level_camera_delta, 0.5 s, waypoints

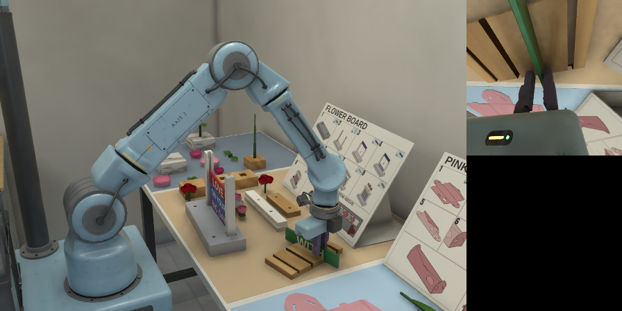R 208 626 1010, 0 100 0, 78 0 63, 15. Base. Camera 663, 0 36 93, 100 1 0

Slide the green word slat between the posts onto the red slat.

R500500500500500499486 B500500500
